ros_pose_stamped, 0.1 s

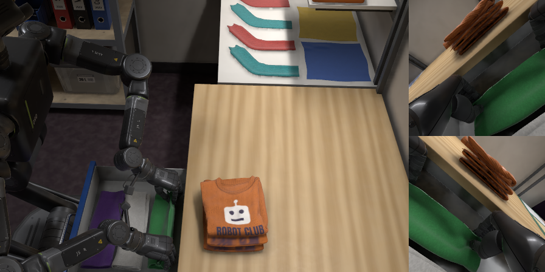R 474 -292 715, 16 1 -99, 98 8 16, 0, tips 16 33 124, 21 48 125, 4 47 125, -12 47 122, -28 49 109. L 476 -83 715, 16 -1 -99, -98 7 -16, 2, tips 14 -33 124, 22 -51 126, 3 -50 127, -13 -48 122, -27 -49 109. Base. Camera 624 -980 2009, -3 68 -74, 100 4 0
right_pose: {position: {x: 0.4741, y: -0.2922, z: 0.7150}, orientation: {x: 0.677, y: 0.732, z: 0.058, w: 0.053}}
right_gripper: {position: 0.0000}
right_thumb: {thumb_x: 0.0163, thumb_y: 0.0334, thumb_z: 0.1238}
right_index: {index_x: 0.0211, index_y: 0.0481, index_z: 0.1249}
right_middle: {middle_x: 0.0035, middle_y: 0.0468, middle_z: 0.1252}
right_ring: {ring_x: -0.0125, ring_y: 0.0469, ring_z: 0.1216}
right_little: {little_x: -0.0279, little_y: 0.0488, little_z: 0.1091}
left_pose: {position: {x: 0.4757, y: -0.0826, z: 0.7154}, orientation: {x: -0.680, y: 0.729, z: -0.059, w: 0.053}}
left_gripper: {position: 0.0019}
left_thumb: {thumb_x: 0.0144, thumb_y: -0.0332, thumb_z: 0.1238}
left_index: {index_x: 0.0216, index_y: -0.0506, index_z: 0.1258}
left_middle: {middle_x: 0.0035, middle_y: -0.0495, middle_z: 0.1267}
left_ring: {ring_x: -0.0127, ring_y: -0.0476, ring_z: 0.1219}
left_little: {little_x: -0.0272, little_y: -0.0491, little_z: 0.1094}
base: {forward: 0.0000, left: 0.0000, turn_left: 0.000}

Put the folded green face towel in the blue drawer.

right_pose: {position: {x: 0.4740, y: -0.2930, z: 0.7147}, orientation: {x: 0.680, y: 0.728, z: 0.064, w: 0.059}}
right_thumb: {thumb_x: 0.0163, thumb_y: 0.0415, thumb_z: 0.1208}
right_index: {index_x: 0.0211, index_y: 0.0551, index_z: 0.1249}
right_middle: {middle_x: 0.0035, middle_y: 0.0588, middle_z: 0.1252}
right_ring: {ring_x: -0.0125, ring_y: 0.0609, ring_z: 0.1226}
right_little: {little_x: -0.0299, little_y: 0.0648, little_z: 0.1111}
left_pose: {position: {x: 0.4765, y: -0.0823, z: 0.7164}, orientation: {x: -0.679, y: 0.729, z: -0.064, w: 0.060}}
left_gripper: {position: 0.0000}
left_thumb: {thumb_x: 0.0164, thumb_y: -0.0412, thumb_z: 0.1208}
left_index: {index_x: 0.0206, index_y: -0.0576, index_z: 0.1258}
left_middle: {middle_x: 0.0035, middle_y: -0.0605, middle_z: 0.1247}
left_ring: {ring_x: -0.0127, ring_y: -0.0606, ring_z: 0.1229}
left_little: {little_x: -0.0302, little_y: -0.0671, little_z: 0.1104}
base: {forward: 0.0000, left: 0.0001, turn_left: 0.000}
